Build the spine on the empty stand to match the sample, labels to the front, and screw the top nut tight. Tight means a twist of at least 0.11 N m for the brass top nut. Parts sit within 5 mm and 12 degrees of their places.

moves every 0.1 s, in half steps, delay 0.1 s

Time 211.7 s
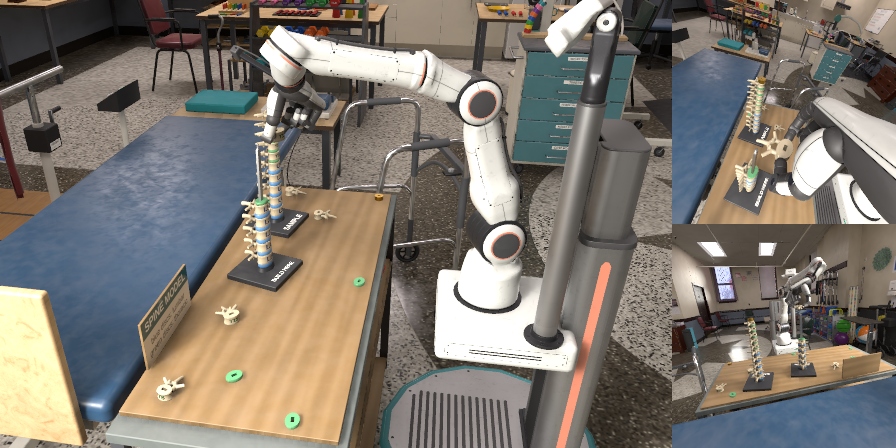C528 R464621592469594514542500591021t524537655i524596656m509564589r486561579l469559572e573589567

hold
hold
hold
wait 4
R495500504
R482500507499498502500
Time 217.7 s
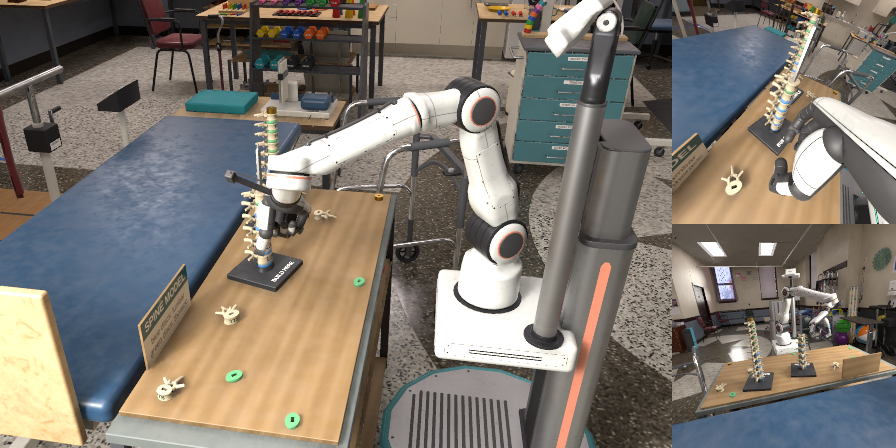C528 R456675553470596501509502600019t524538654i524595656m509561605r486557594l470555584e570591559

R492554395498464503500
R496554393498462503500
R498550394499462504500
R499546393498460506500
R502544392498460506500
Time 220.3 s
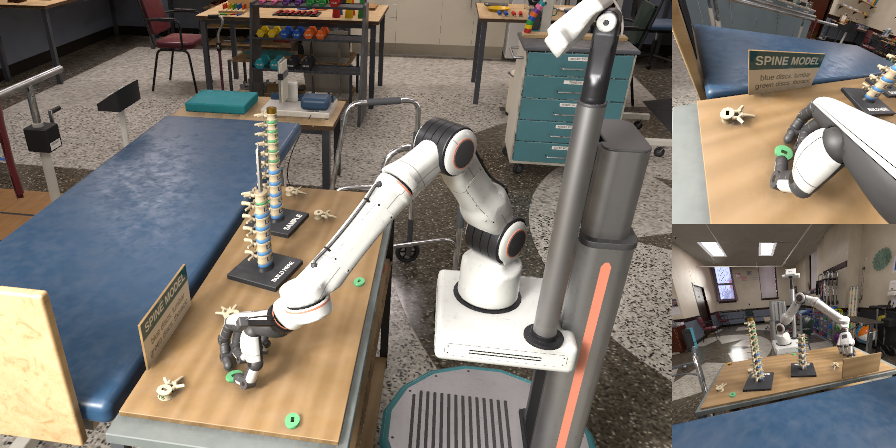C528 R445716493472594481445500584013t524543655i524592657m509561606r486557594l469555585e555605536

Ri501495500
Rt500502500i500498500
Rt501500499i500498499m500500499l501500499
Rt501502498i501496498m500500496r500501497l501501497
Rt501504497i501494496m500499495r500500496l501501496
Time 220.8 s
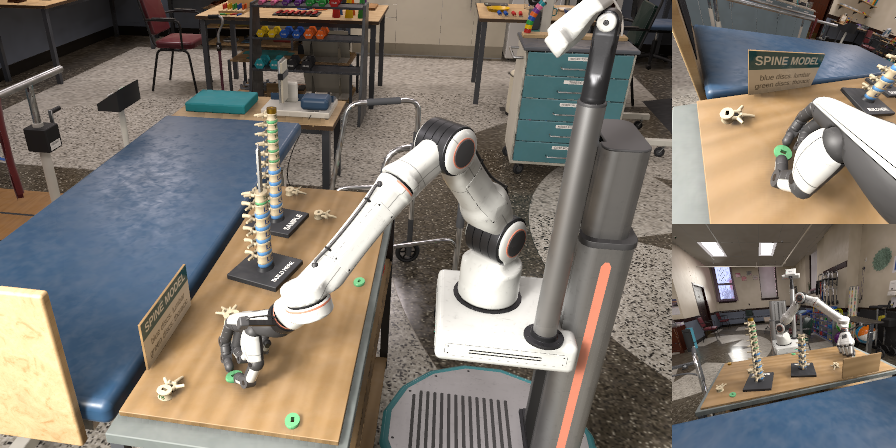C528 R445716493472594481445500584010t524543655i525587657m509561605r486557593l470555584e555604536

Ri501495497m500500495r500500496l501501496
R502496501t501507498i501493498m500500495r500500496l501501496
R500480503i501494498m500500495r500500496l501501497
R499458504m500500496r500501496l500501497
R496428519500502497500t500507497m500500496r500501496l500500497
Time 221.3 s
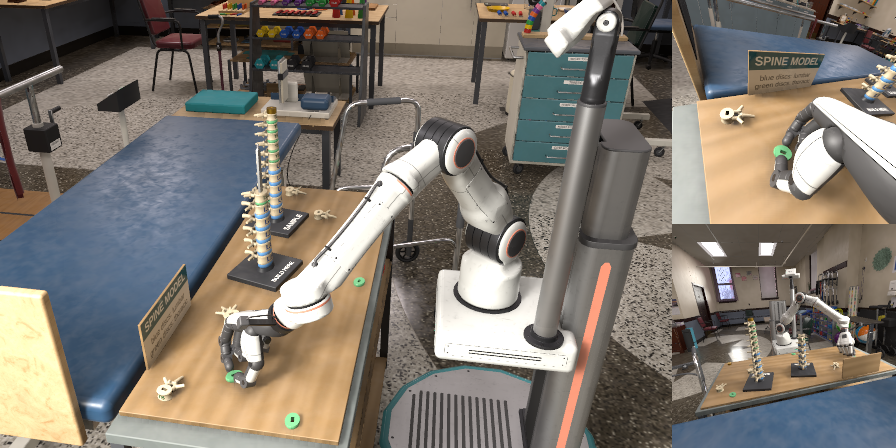C528 R445714493471594481445500584010t525543655i525586657m509561596r486557587l470557578e556603537

R493404537500500493500m500500496r499501496l500500497
R491394560498498489500m500500496r499501496l500501497
R491392580498496486500
R494396590496494485500i501493497m500502498r500502498l500501498
R498400590495490486500
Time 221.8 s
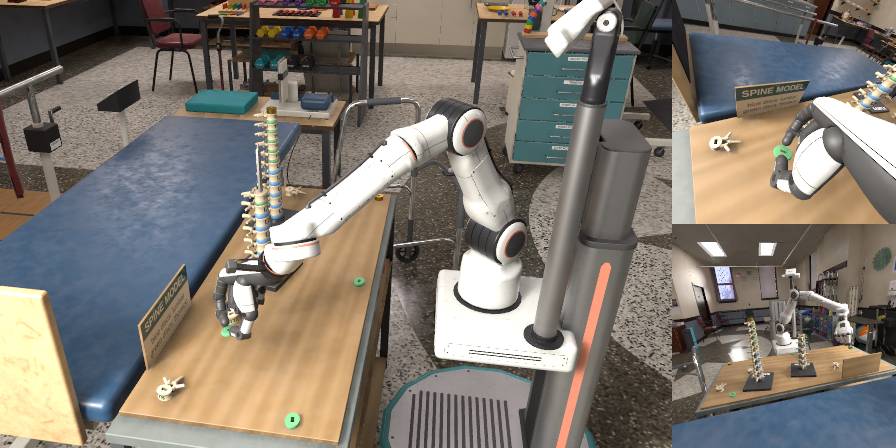C528 R443688508480596480444506583010t524543655i525586657m509561591r486559581l469559574e564595551

R503400591494488488500
R506400591493488490500m500501499r499502499
R510398591493486492500
R512398588494482495500
R516396586493482500500
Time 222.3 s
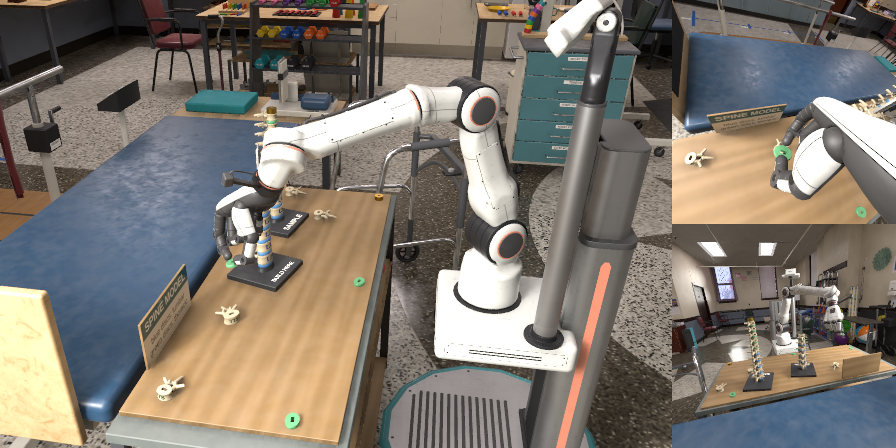C528 R444664530492596472437516576011t524543655i525586657m509564589r485561580l469559573e572590561

R519398586493482502500
R524394586495484506500
R526396583495484506500
R529398583496484509500
R531404590496484512500
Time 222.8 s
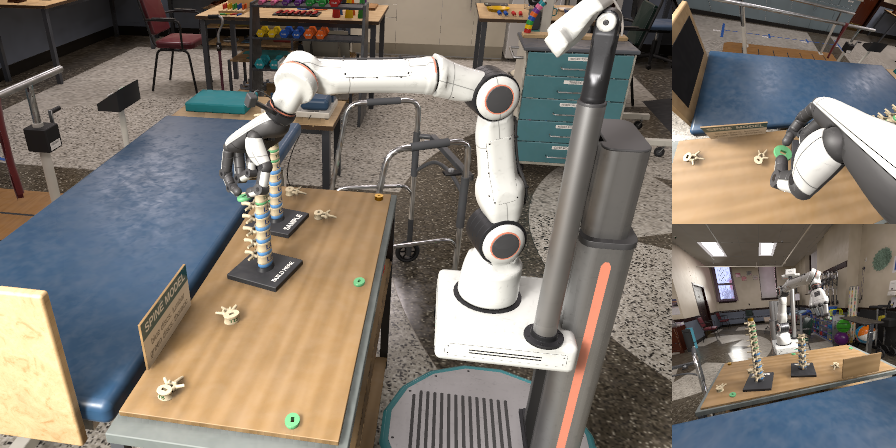C528 R450634554494593465424519562011t524543655i525586657m509564589r485561580l469559573e586586570

R530416601499482512500
R523434611502482511500
R513458621505484511500
R508476627508486513500
R506494618509488511500
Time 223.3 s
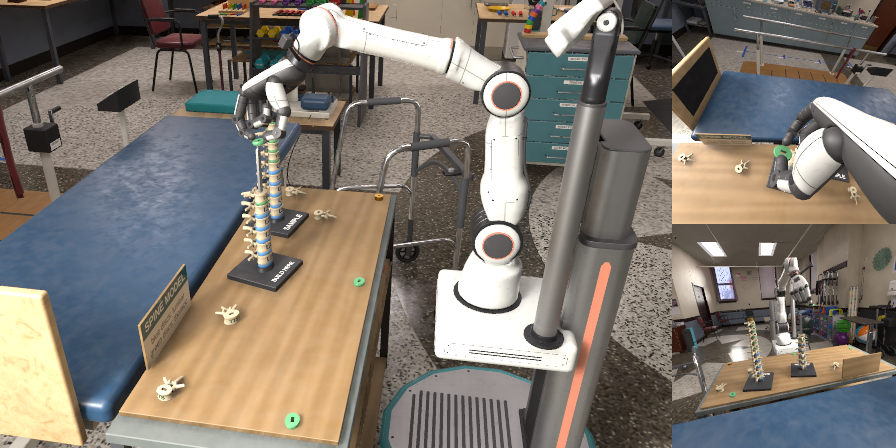C528 R456616584490593464414510549011t524543655i525586657m509564589r485561580l469559573e591586573

R505504602509490509500
R502512578507494508500
R500518557505496506500
R496520519505498504500
R491520491503500502500
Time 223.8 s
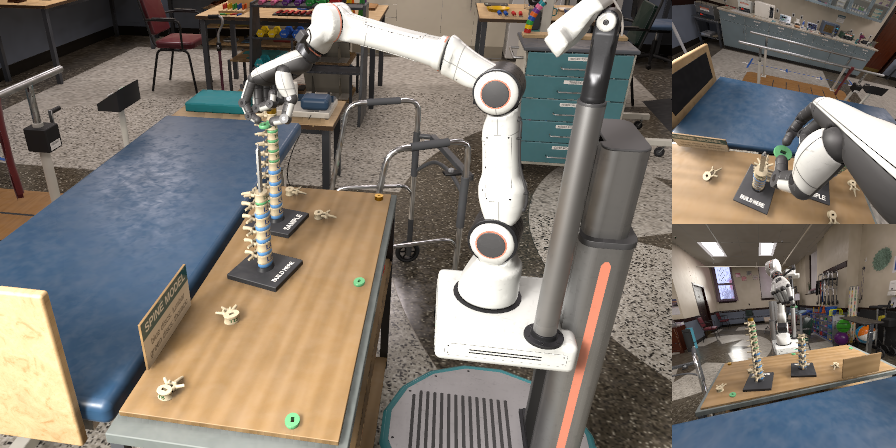C528 R457618606486594468409501542011t524543655i525586657m509564589r485561580l469559573e589586575

R495512484
R500504493
hold
hold
hold
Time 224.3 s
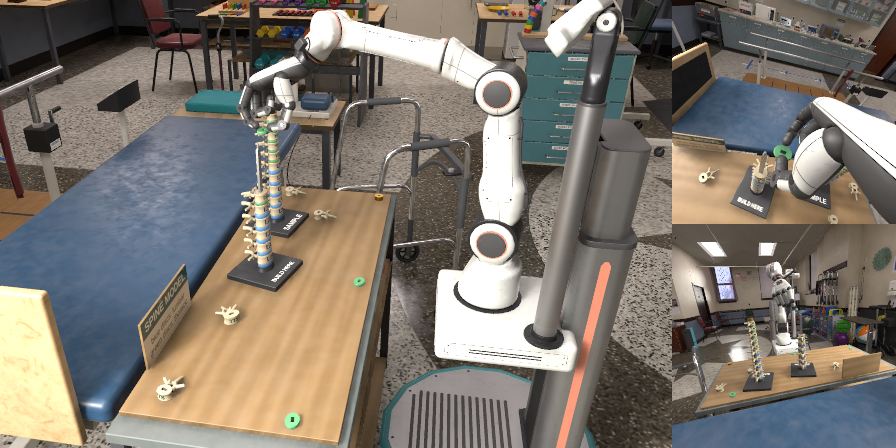C528 R455621604485594469409500542011t524543655i525586657m509564589r485561580l469559573e590586574

hold
R499498492
R496500482501500498500
R490504470502498497500
R489508465
R491512471
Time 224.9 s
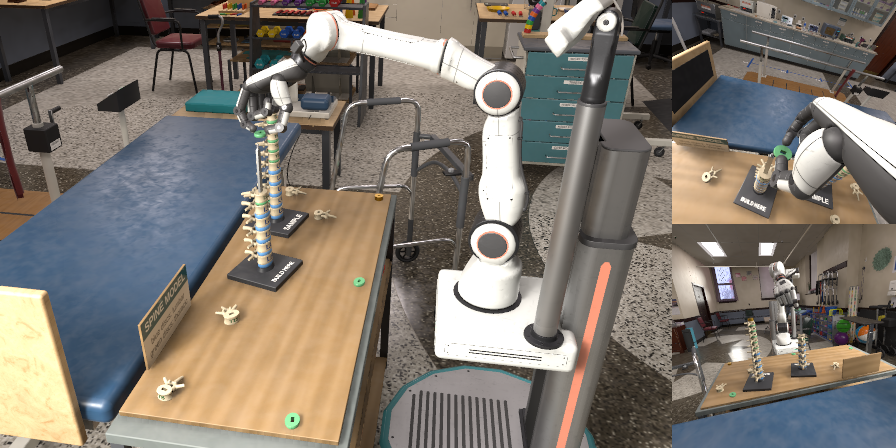C528 R453622598487594470409501542011t524543655i525586657m509564589r485561580l469559573e589586574

R497512483
R499512494
R501510498
R502508501
R502506501
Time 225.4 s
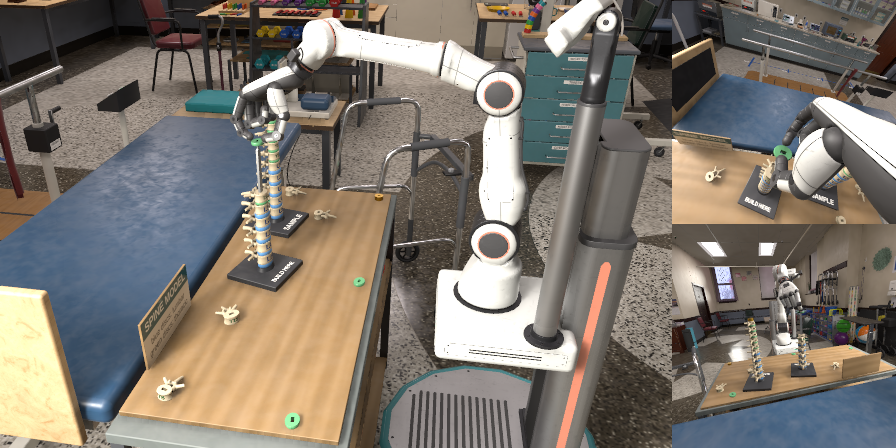C528 R452625596487594470409501542011t524543655i525586657m509564589r485561580l469559573e590586574

R502504501
hold
hold
hold
R503506500
R503514500
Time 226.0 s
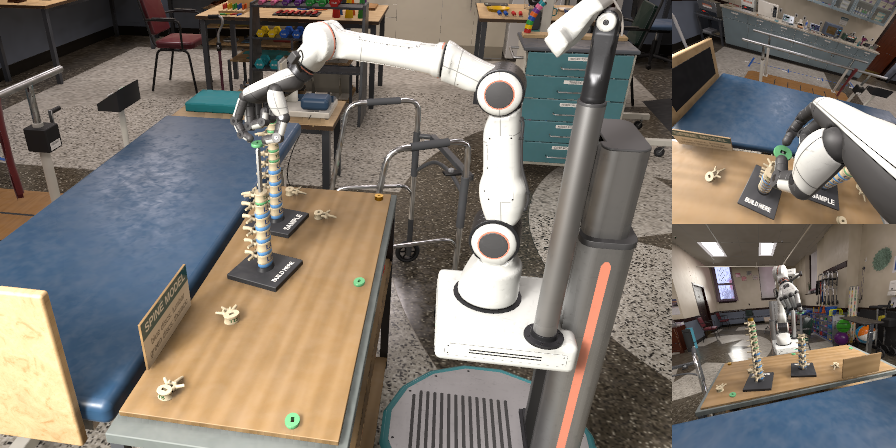C528 R452627596487594470409501542011t524543655i525587657m509564589r485561580l469559573e590586573

R503520500
R502522501
R502532501
R503548500
R503572500
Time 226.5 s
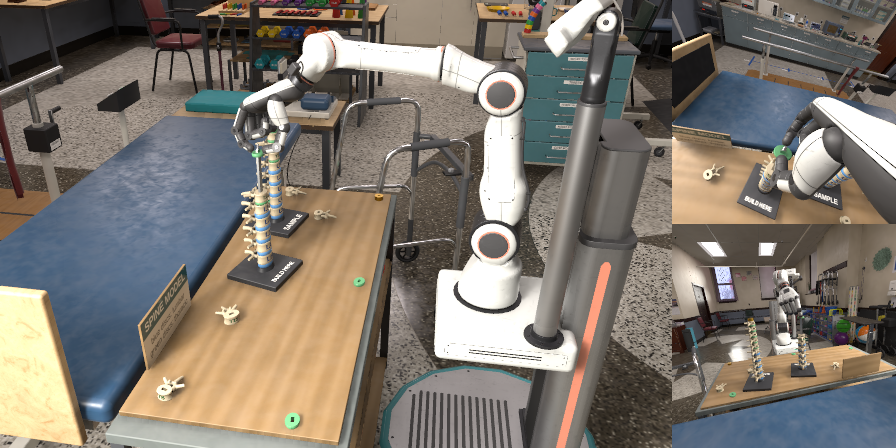C528 R452635596487594470409501541011t524543655i525587657m509564589r485561580l469559573e591586573

R502588501
R502586501
R503570500
R503544500
R502522501t501505498i501495497
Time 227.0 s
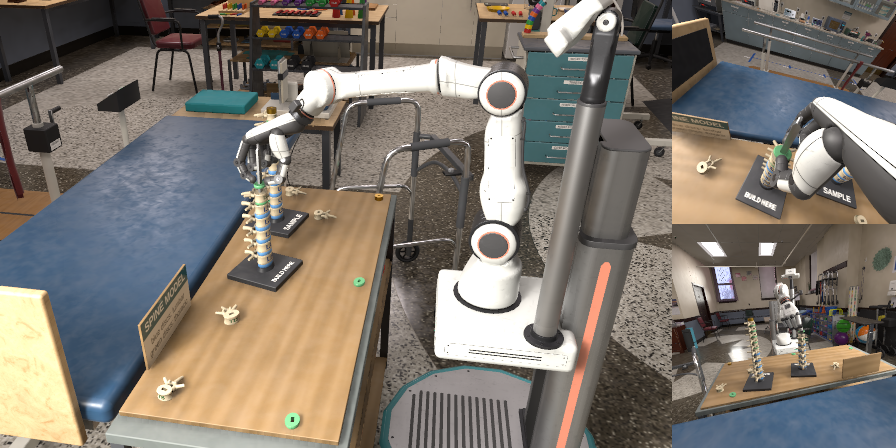C528 R452654596487594469409501541011t524543655i525587657m509564589r485561580l469559573e591586573

R502510501t500502499i500498499
Rt500499500i500501500
R503500500t500498500i500502500
Rt500497500i500503500
Rt500494500i499508500m500499506r500497504l501498503
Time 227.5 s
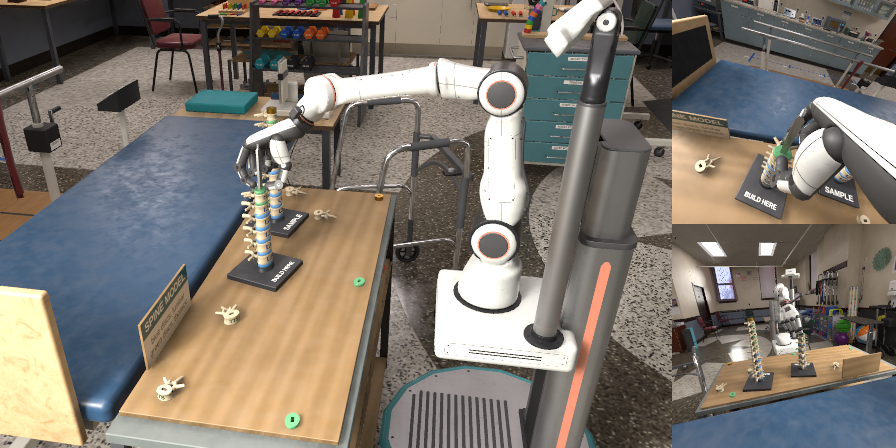C528 R452657596487594470409501541014t524541655i525588657m509564589r485561580l469559573e591586573

Rt500497500i499506500m500499508r500498504l501496505
Rt500499500m500500508r500497509l501498507
R500494500t500501500m499500508r500500506l501499505
R502480501i500500499m499499507r500500505
R502460504501502498500t500499500i500502499m500499506r500500503l501500502
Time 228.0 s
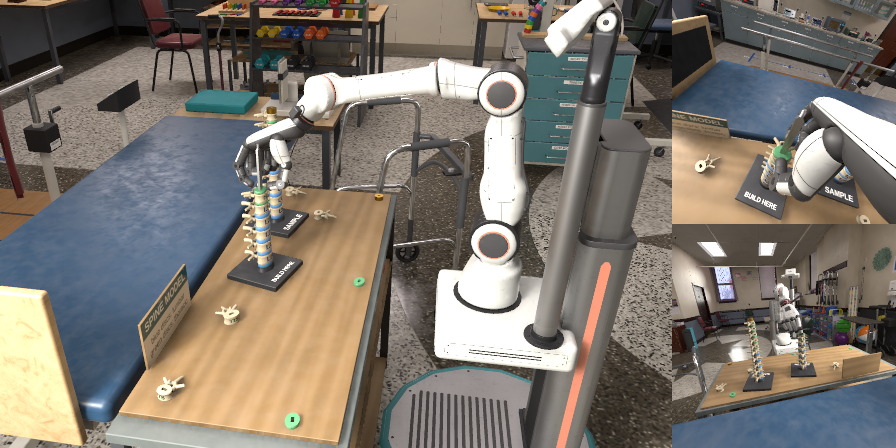C528 R452656596487594470409501541019t524538655i524594657m509563601r486558589l469556580e591586573

R508430506502508494500t499494500i499506499m500500503r500500503l500500502
R514406505499518487500r500500503l500500503
R517400500501534481500m500500501r500499502
R516408492504546478500l501500502
R506418475503554482500r500499501
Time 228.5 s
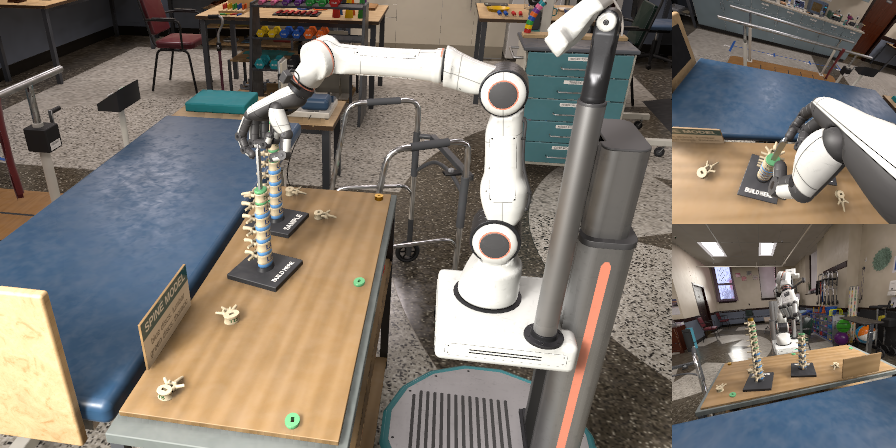C528 R456633597491596473423510562027t523533655i523600656m509562605r486557593l469556584e590586573

R496428455499558487500
R485454425494554491500
R477478396493552492500
R472514386493550490500
R470544392494548488500
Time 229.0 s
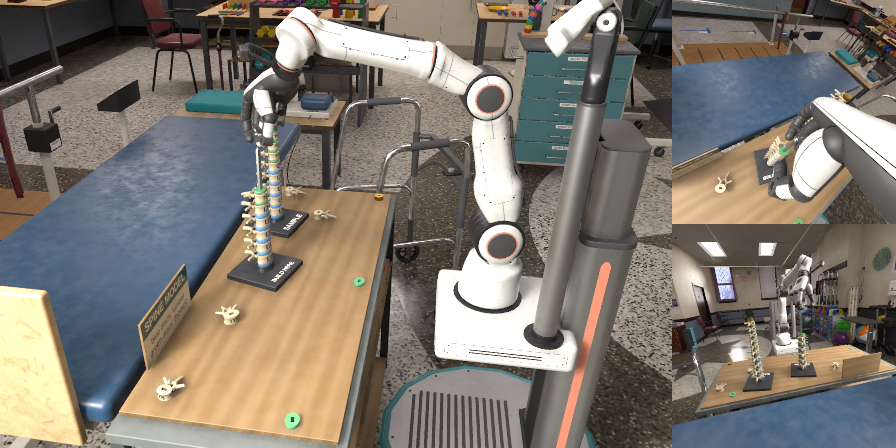C528 R451623576484596476465518592028t523532655i523600656m509562606r486557594l470555585e576588569

R468578412497548488500
R467604429501552488500
R470618443505554489500
R473624448510554490500
R479624447512552494500
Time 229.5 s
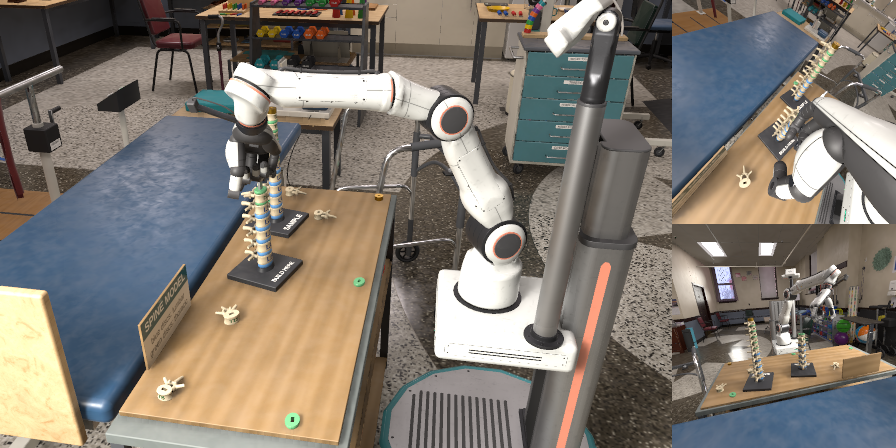C528 R443646559482597485510517598028t523532655i523600656m509562606r486557594l470555585e558595561

R486622445514552498500
R492620440516552502500
R499618437516548505500
R507614436517546507500
R512612437516542509500
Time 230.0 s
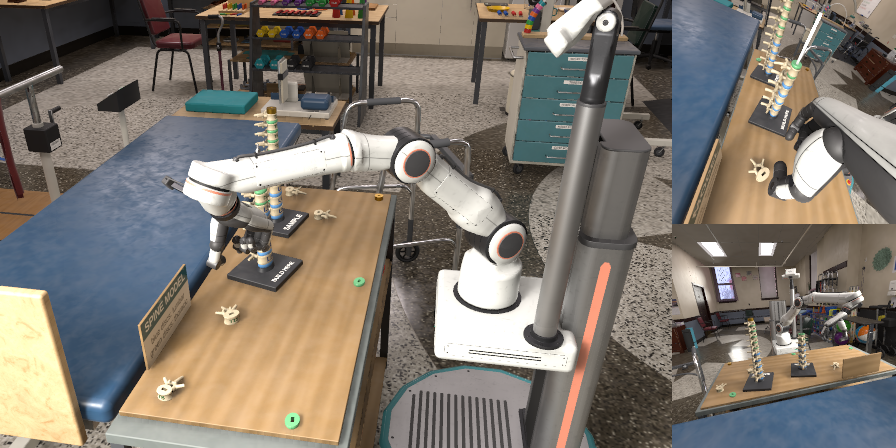C528 R440682542479597512558503581028t523532655i523600656m509562606r486557594l470555585e534618544

R511598451513534509500
R511584468511524508500
R505564489506514505500
R499546502
R498522506
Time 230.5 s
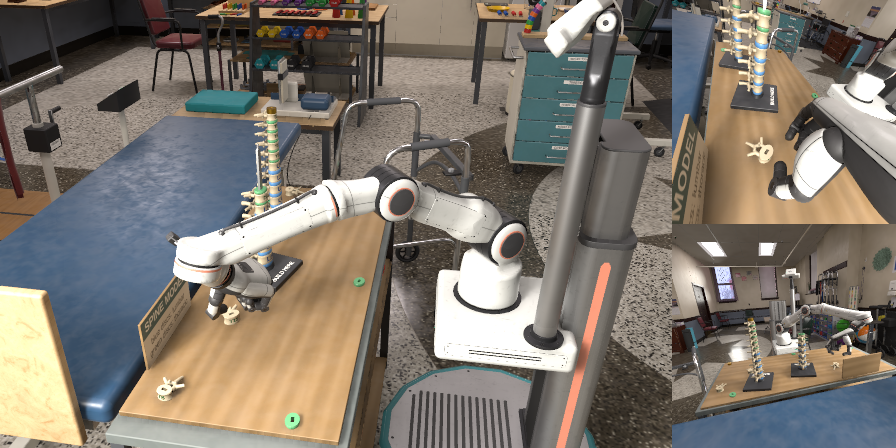C528 R441704535477594526574499568028t523532655i523600656m509562606r486557594l470555585e528631537

R500504503
R502496501
hold
R500498503
R495502514
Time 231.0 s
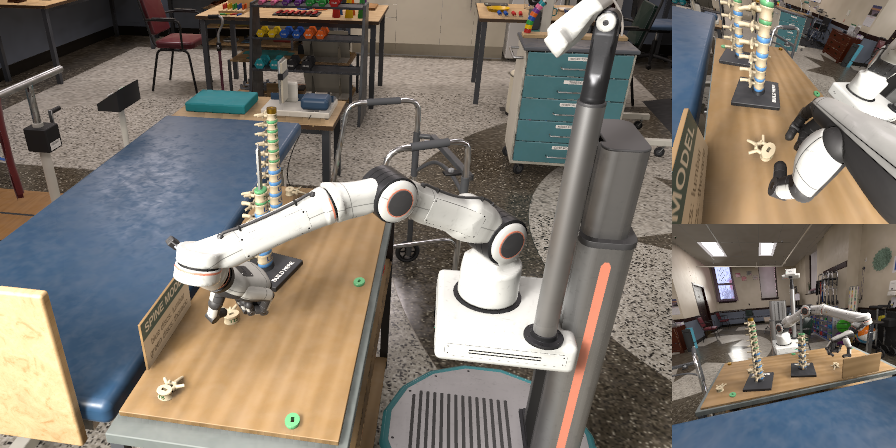C528 R441705535477594525573500568028t523532655i523600656m509562606r486557594l470555585e528631537

R488508526
R486528532
R488546531
R492548521
R497534510t501505500i500498500
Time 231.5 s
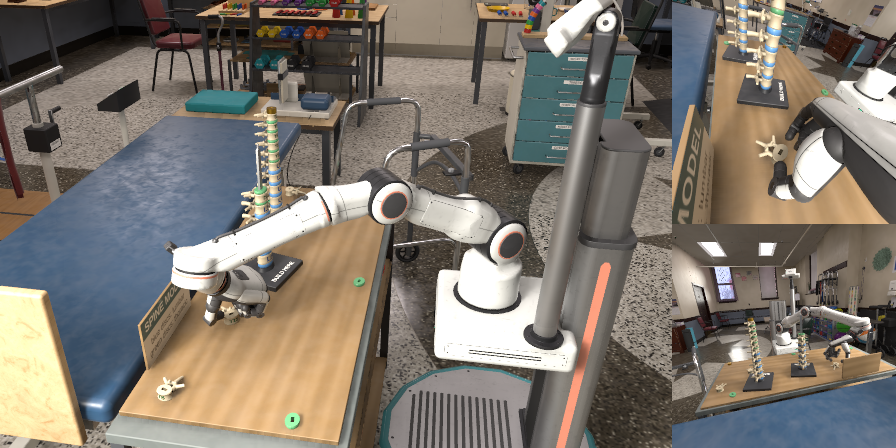C528 R437713542477594525573499568028t523532655i523600656m509562606r486557594l470555585e525634539

R502518501t501507500i500496500
R502506501i501496500
Rt500504500i500496501
Rt500499500i501496500
Ri500499499m500500499
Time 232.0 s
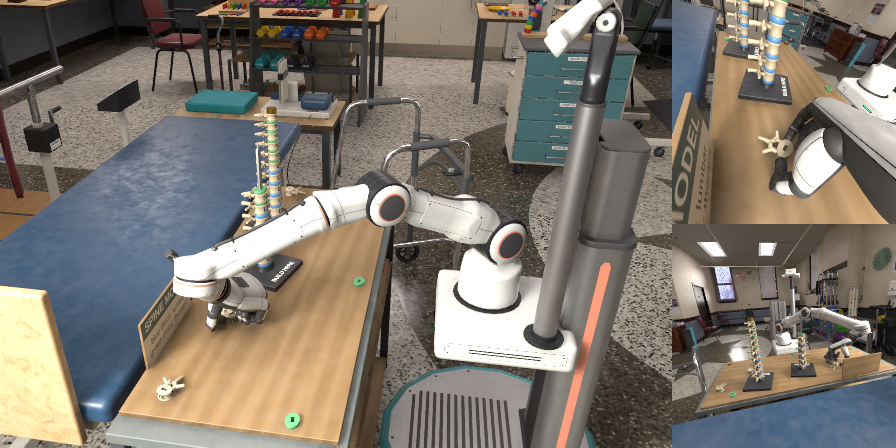C528 R437716542477594525573500568019t524539655i524596657m509562606r486557594l470555585e524635539

Rt500502498i500498498m500500496r500501497l500500497
Rt500505498i500497498m500499495r500500496l501500496
Rm500500495r500500496l501501496
Rt501505499i501495499m500500495r500500496l501501496
Rm500500496r500500496l501501496
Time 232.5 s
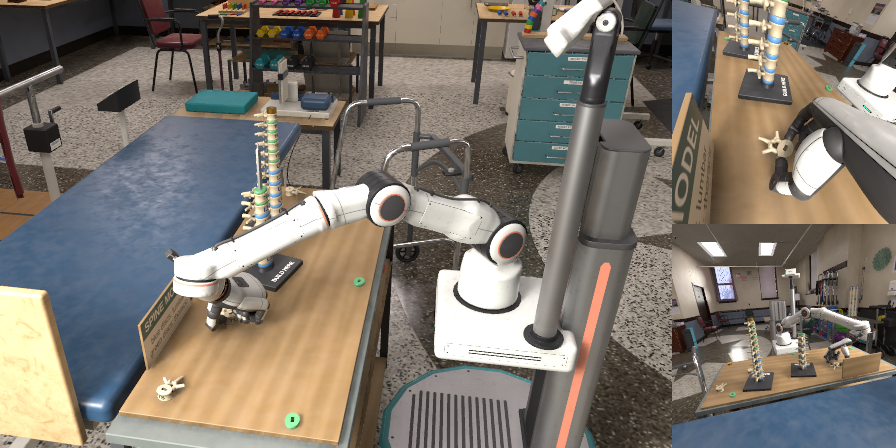C528 R437716542477594525573500568018t524539654i524595655m509562599r486557589l470556580e524635539

Rm500500496r500501496
Rt500505499i500495499m500500496r500501496l500501497
Rm500500496r500501496l500501497
Rm500500496r500501496l500501497
hold
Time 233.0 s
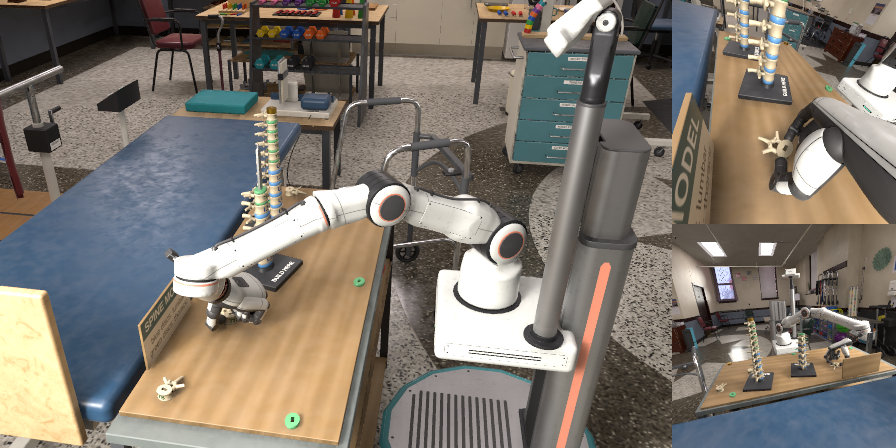C528 R437716542477594525573500568018t524539654i524595656m509562592r486558582l470558574e524635539

R502496501t501506498i501494498m500501497r499502498l500501498
R502482501
R503464502m500502498r499502498l500501499
R506432509498498499500
R507404518497496498500
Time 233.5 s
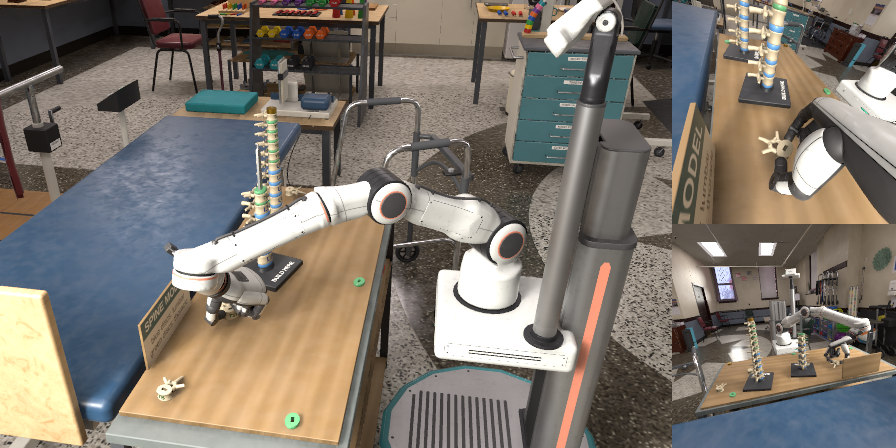C528 R437709543477594525573500569019t524539654i524594656m509564589r485561580l469559572e526632540

R515384531494492498500
R525384543494490495500
R534382552494488495500
R539386555495486496500
R542386558494484498500
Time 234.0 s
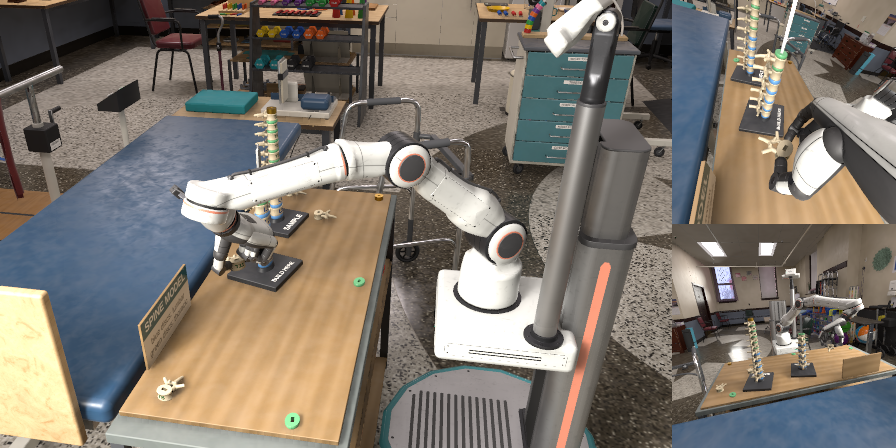C528 R444678553477596516565503576019t524539654i524594656m509564589r485561580l469559572e538612549

R543386556496484499500
R548386553496484499500
R553390546496484499500
R557390547496484502500
R559392551496482505500
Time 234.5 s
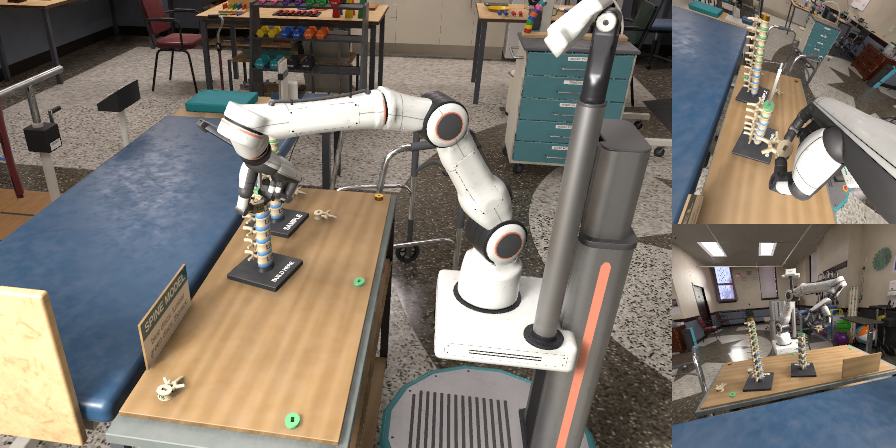C528 R456648566474596506552508585019t525539654i524594656m509564589r485561580l469559572e559595560

R555398560501482506500
R547404571506480505500
R538412580512480504500
R530426581515482503500
R517450569515488503500
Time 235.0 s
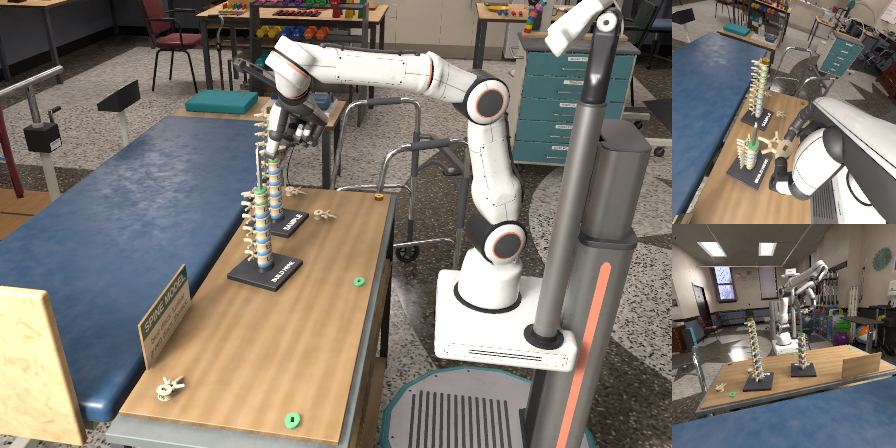C528 R467625583469595505536506593019t525539654i524594656m509564589r485561580l469559572e577588566

R503470557512492504500
R487496538509496501500
R478508523504498501500
R483510510
hold
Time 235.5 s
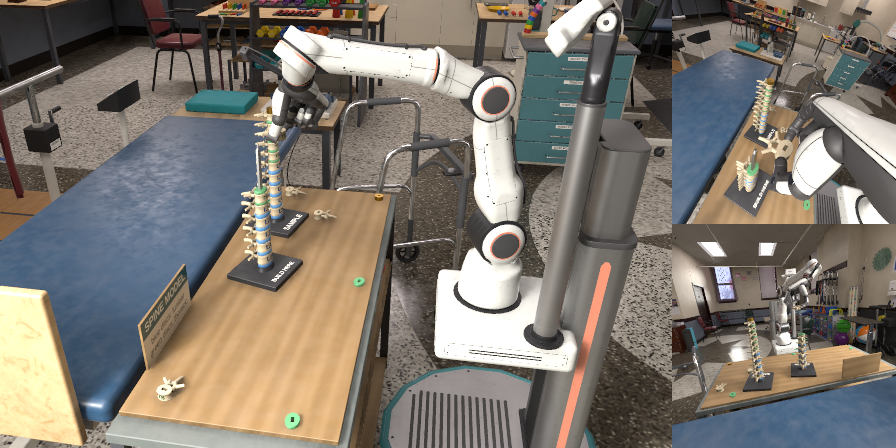C528 R465621594468594510530500595019t525539654i524594656m509564589r485561580l469559572e580587569

hold
R492498501502498501500
R479500505
R465502507503496502500
R456502505503494502500
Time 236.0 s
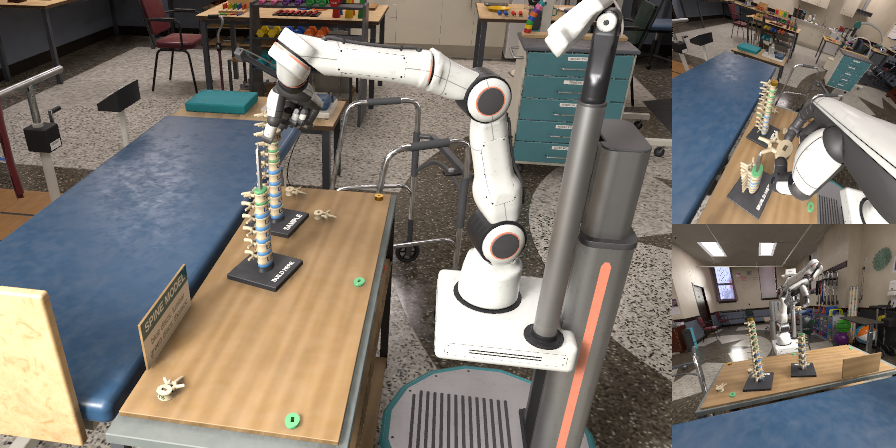C528 R461621595467594511529499596019t525539654i524594656m509564589r485561580l469559572e577588568

R456506505503494502500
R464508506
R479510505
R493510502
R502510501
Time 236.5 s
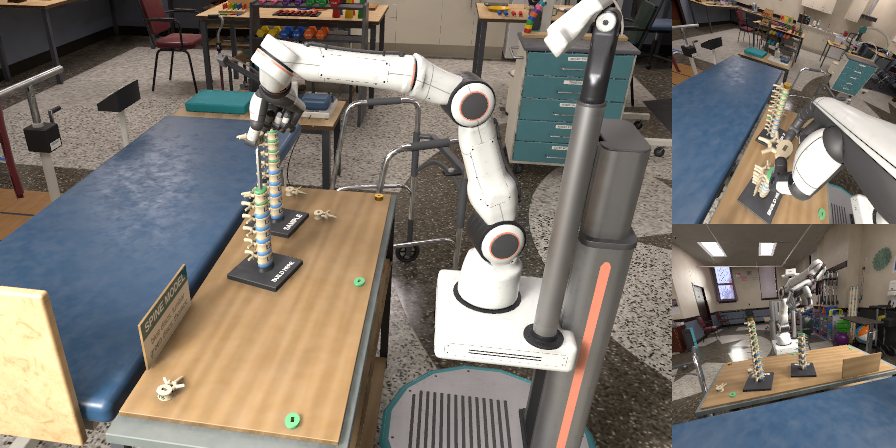C528 R452624596466593512526498596019t525539654i524594656m509564589r485561580l469559572e571590568

R503508502
R502508501
R502506501
R503504500
hold
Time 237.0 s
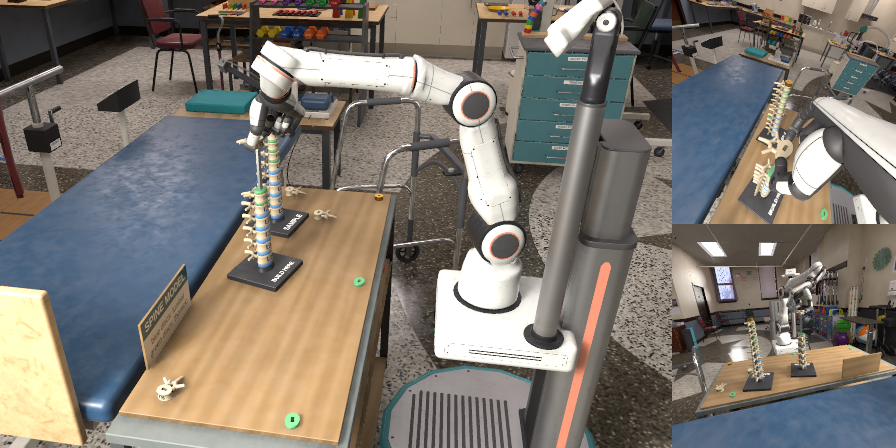C528 R452626596466593512526498596019t525539654i524594656m509564589r485561580l469559572e571590568

hold
hold
R503504502
R503512502
R503518502t500505499
R502522501
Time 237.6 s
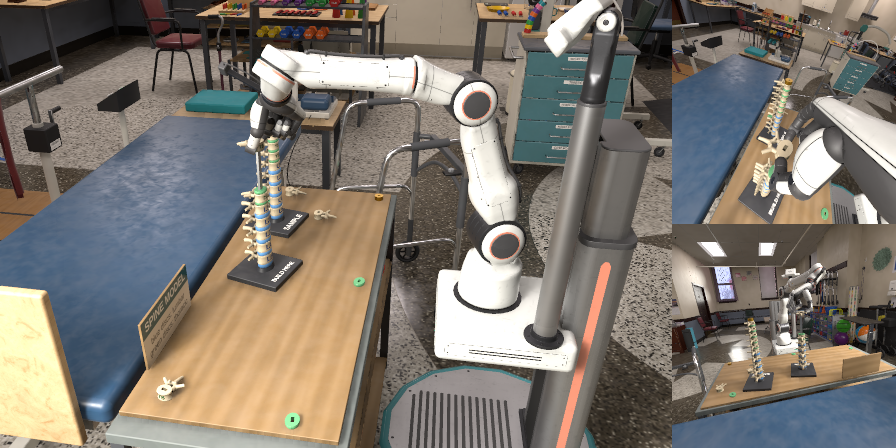C528 R452628596466593511526498596019t525539654i524594656m509564589r485561580l469559572e572590568

R502534501
R502550501
R502568501
R502580501
R503574500498502499500
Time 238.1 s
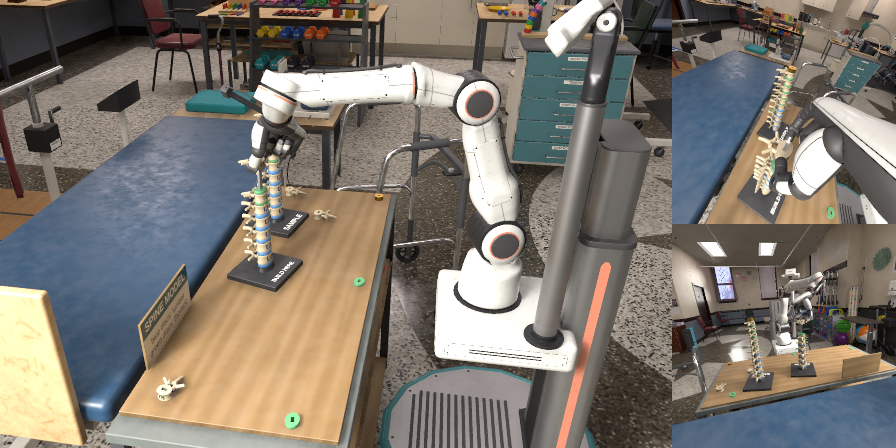C528 R452644596466593512526498596019t524539654i524594656m509564589r485561580l469559572e573589568

R503556500
R503534500
R502518501t500504499i501495498
R502506501t500501500i500498500
R502502501t500499500i500501500
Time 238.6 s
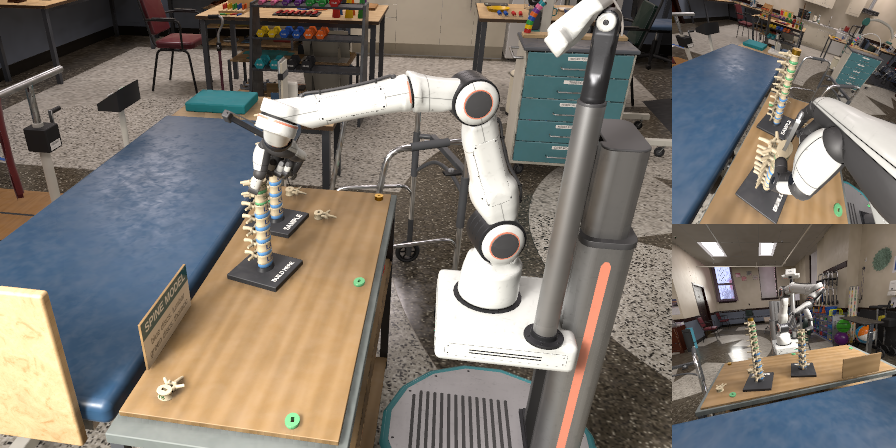C528 R452654596466593511527498596019t524539655i524595656m509564589r485561580l469559572e573589568

Rt500499500i500501500
Rt500498500i500502500
Rt500497500i500502500
Rt499496500i499503500
Rm500499503r500499502l500499502
Rm500499508r501496504
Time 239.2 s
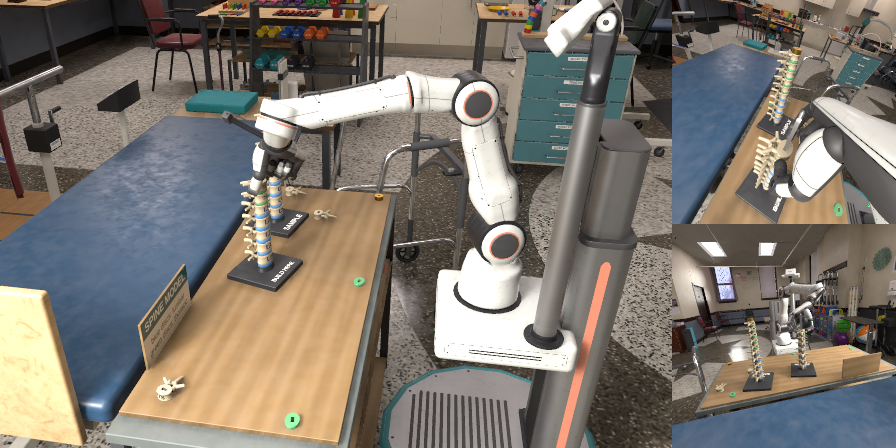C528 R452654596466593511527498596026t523534655i523599656m509564589r485560580l469559573e572589568

R503496500m500499508r500497509l501497507
R503482500m500500509r500500506l501499504
R505468496m500500508r500500504l501498507
R514462488498496499500m500499507r500500503l501499506
R524468478497494498500t501504500i501497500r500499506
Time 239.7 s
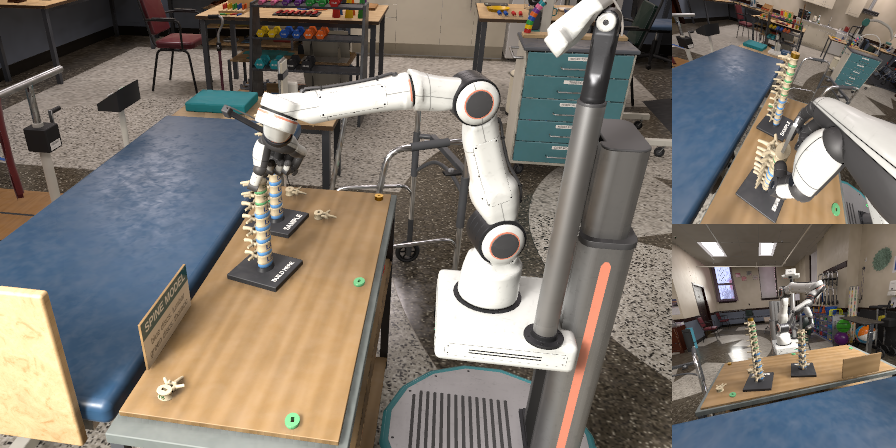C528 R453650595466593511527498596026t523533655i523599656m509563602r486558588l469556581e573589568

R535488459494492495500i500498500r500500504
R541516441490488493500t501505499i501496499m500500498r500501500l501500499
R544544423487482491500t500499500i500499500m500500501r500500501l500500501
R542558415488476489500t500501499i500497499m500500499r499500500l501500500
R534564406490468490500t500500501i500500501m500500502r500500502l500500501
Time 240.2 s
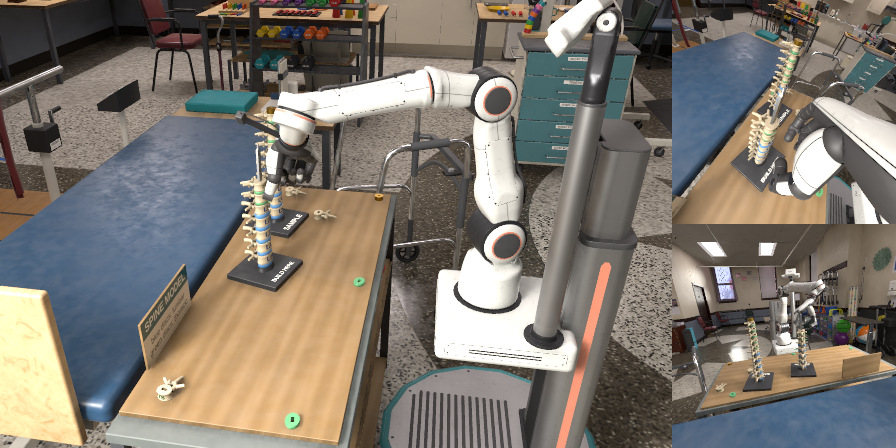C528 R463655577472596499512505599020t524537654i524596656m509562604r486557593l470556584e583587568

R520562401491460491500t500501500i500498500m500500501r500500501
R504556396495452494500i500501500
R493550391495446496500
R488546387496444499500i500501500
R490544389496444502500
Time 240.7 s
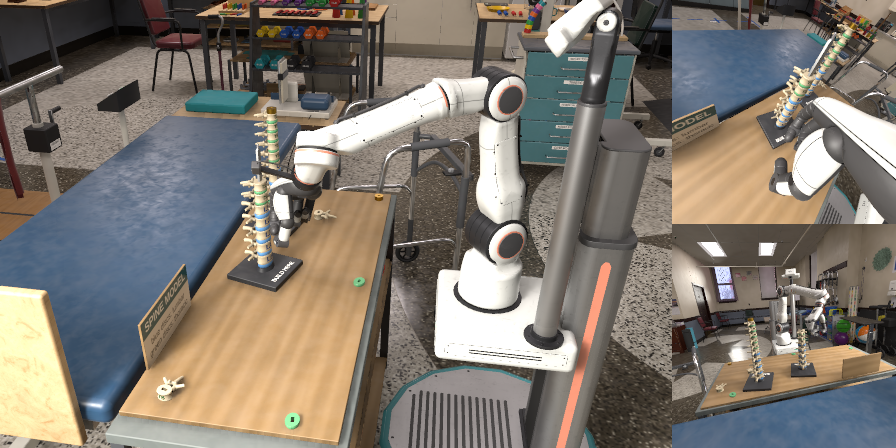C528 R465670550481597486473508596019t524538654i524596656m509562605r486557594l469556585e586587566

R496546390496446505500
R504550389495448504500
R511550389495448504500
R516550390494448505500
R520546391492448507500
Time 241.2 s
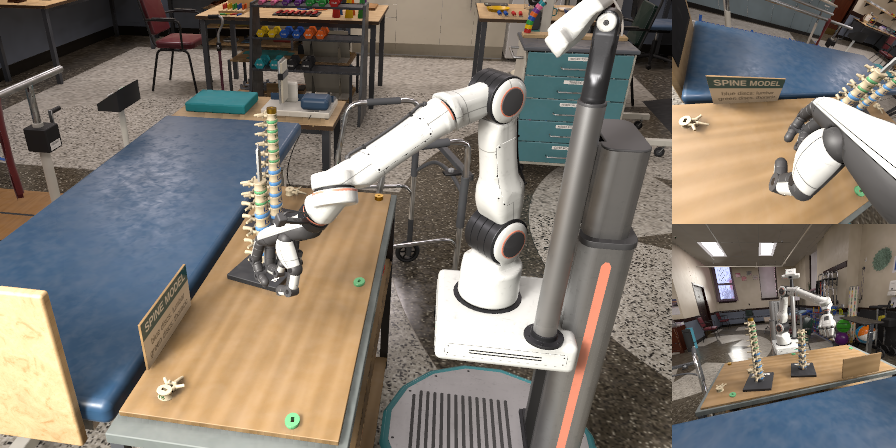C528 R466685516489597477428509568020t524538654i524596656m509562605r486557594l469556585e584587563

R525540392494448508500
R527536388493446510500
R530534391493448510500
R535534394493450510500
R537534398492452511500
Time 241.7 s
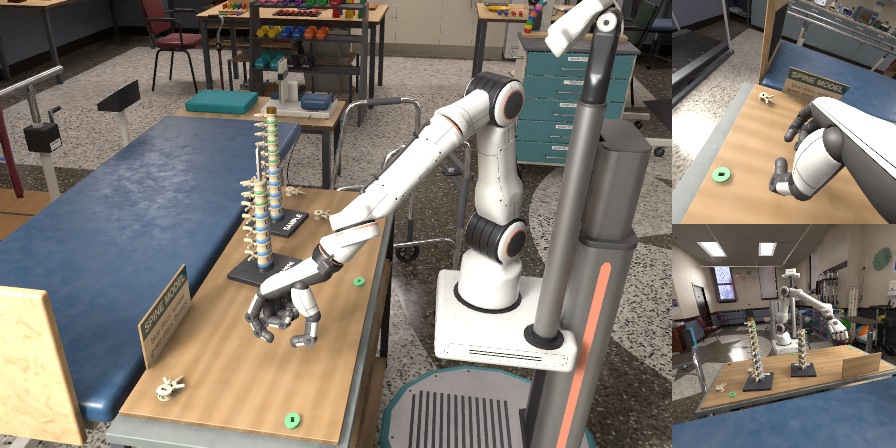C528 R474696485496595470404504526020t524538654i524596656m509562605r486557594l469556585e582588559

R532536419493462510500
R526538440494474505500
R517538463495484504500
R508532479
R501518491
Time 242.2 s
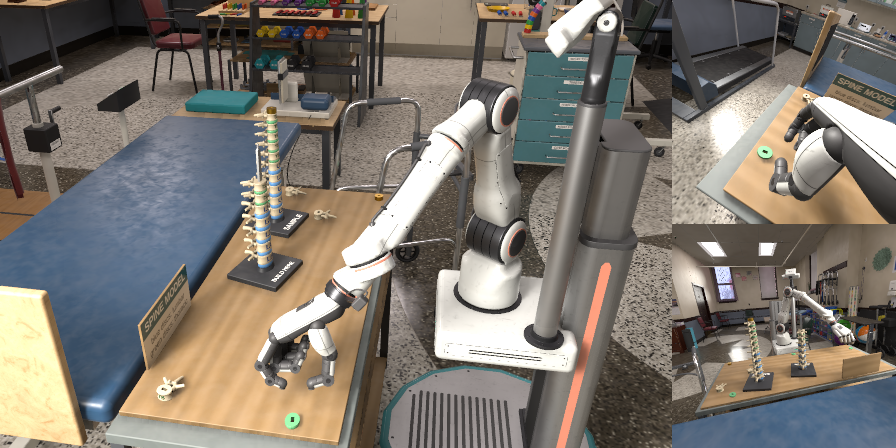C528 R480705470498594467400500504020t524538654i524596656m509562605r486557594l469556585e579589554

hold
R499498502498500499500
R500498503
hold
R500498500
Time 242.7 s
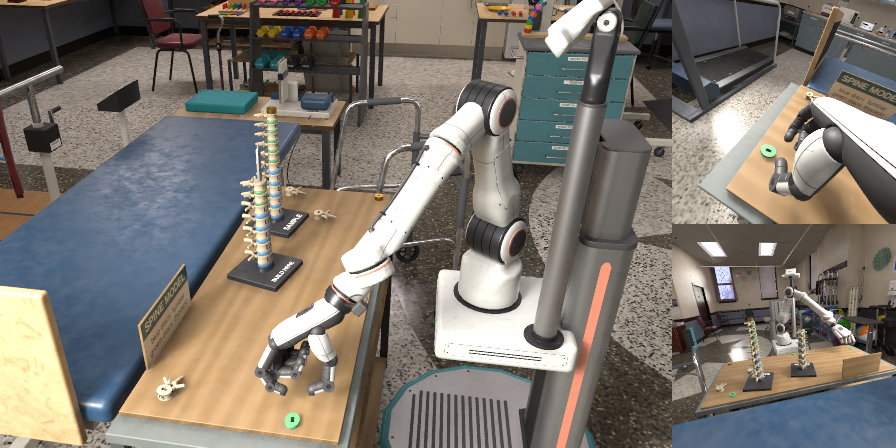C528 R480707469499594466400500504020t524538654i524596656m509562605r486557594l469556585e578590553

R497504490
R494512478
R491526469
R489536467
R492536477
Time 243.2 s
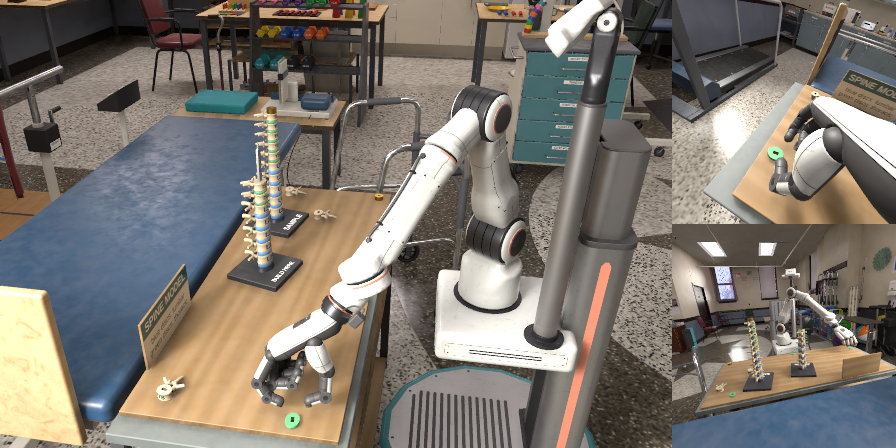C528 R478711464499594466400500504020t524538654i524596656m509562605r486557594l469556585e574592549

R497526490499498502500t500503500i500498500
R501512498t500505500i500495500
R502504501
Ri501495500
Ri501495500
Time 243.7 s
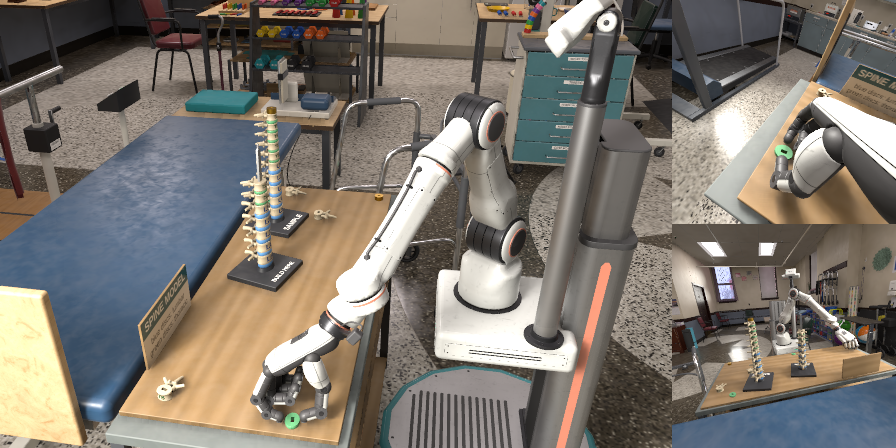C528 R477717461499594466400500503013t524542654i524592656m509561605r486557594l469556585e570594545

Rt500501500i500495500
Rt500502500i500495500
Rt500499500i500499500
Rt501501500i501498499m500500499r500500499
Rt501503499i501496498m500500496r500500496l501500497
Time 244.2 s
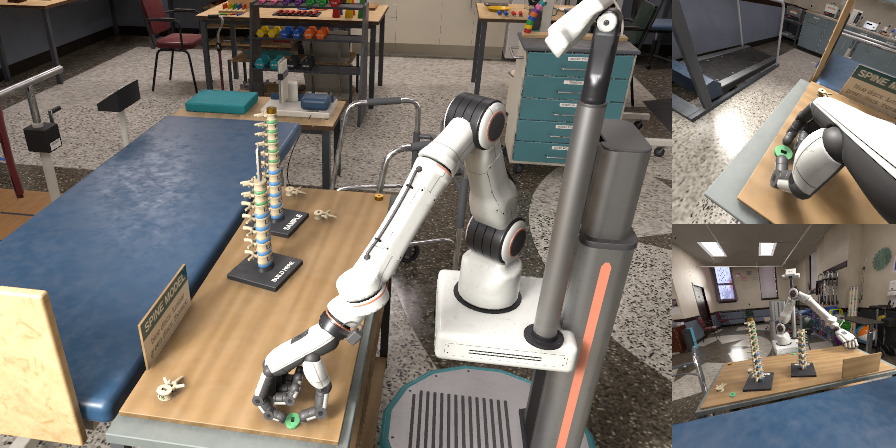C528 R477717462499594466400500503010t524543654i525587657m509561605r486557594l469556585e570594545

Rt501507498i501493497m500500495l501501496
R500496503m500500495r500500496
R499482502m500500495r500500496l501501496
R495462506500502500500m500500496r500500496
R485434521502506501500m500500496r500501496l501501497
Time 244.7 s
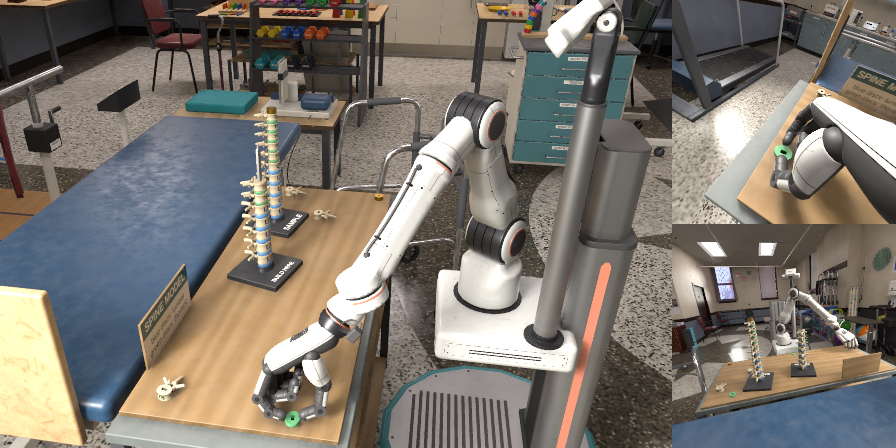C528 R477714462499594466400500503010t524543655i525587657m509562598r486557588l470557579e571594545

R472416539503510502500m500500496r500501496l500501497
R461412561504514501500m500500496r500501496l500501497
R455418581504516498500m500500496r500501496l500501497
R456424594505516496500
R459426601506518495500m500502498r499502498l500501498
